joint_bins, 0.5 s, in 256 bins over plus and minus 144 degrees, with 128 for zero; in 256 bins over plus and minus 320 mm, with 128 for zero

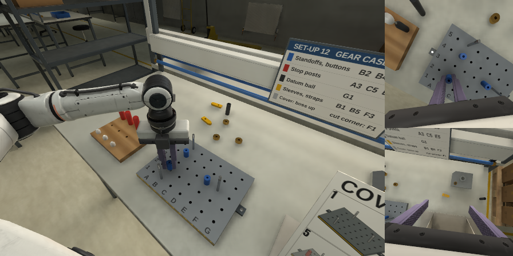R joints 124 64 -91 110 -81 105 -117, 438 -334 309, 28 -9 -95, -31 -95 0, 128. L joints 73 51 -76 113 81 -95 83, 418 216 55, 0 0 -100, 37 -93 0, 19. Torso joints 374. Base. Camera 148 31 500, 69 27 -67, 37 -93 0

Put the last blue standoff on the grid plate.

128 128 128 128 128 128 128 255 127 128 128 128 127 129 128 0 128 128 128 128
